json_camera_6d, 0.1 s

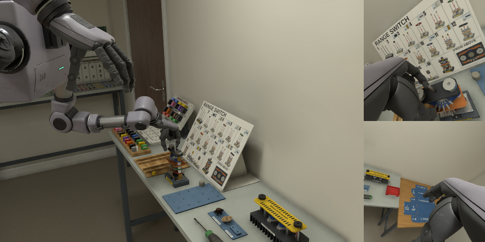R -160 -71 678, 4 94 33, 100 -1 -10, 96, tips 15 -12 123, 26 105 124, 5 106 125, -16 106 122, -40 102 103. L -47 106 1480, 6 94 35, -75 27 -60, 24, tips 15 -19 124, 23 -72 125, 5 -43 75, -11 -40 66, -27 -37 59. Base. Camera 752, -4 -94 -33
{"right": {"position": [-0.160, -0.071, 0.678], "rotation": [0.089, -0.336, 0.938, 0.995, -0.009, -0.097], "gripper": 0.096, "thumb": [0.015, -0.012, 0.123], "index": [0.026, 0.105, 0.124], "middle": [0.005, 0.106, 0.125], "ring": [-0.016, 0.106, 0.122], "little": [-0.040, 0.102, 0.103]}, "left": {"position": [-0.047, 0.106, 1.480], "rotation": [0.658, 0.228, -0.717, -0.751, 0.270, -0.603], "gripper": 0.024, "thumb": [0.015, -0.019, 0.124], "index": [0.023, -0.072, 0.125], "middle": [0.005, -0.043, 0.075], "ring": [-0.011, -0.040, 0.066], "little": [-0.027, -0.037, 0.059]}, "base": [0.000, 0.000, 0.000]}

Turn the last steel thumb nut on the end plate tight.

{"right": {"position": [-0.160, -0.071, 0.678], "rotation": [0.089, -0.336, 0.938, 0.995, -0.009, -0.097], "gripper": 0.096, "thumb": [0.015, -0.012, 0.123], "index": [0.026, 0.105, 0.124], "middle": [0.005, 0.106, 0.125], "ring": [-0.016, 0.106, 0.122], "little": [-0.040, 0.102, 0.103]}, "left": {"position": [-0.047, 0.091, 1.497], "rotation": [0.659, 0.228, -0.717, -0.750, 0.270, -0.603], "gripper": 0.025, "thumb": [0.015, -0.018, 0.124], "index": [0.023, -0.075, 0.125], "middle": [0.005, -0.043, 0.075], "ring": [-0.012, -0.040, 0.066], "little": [-0.027, -0.037, 0.060]}, "base": [0.000, 0.000, 0.000]}
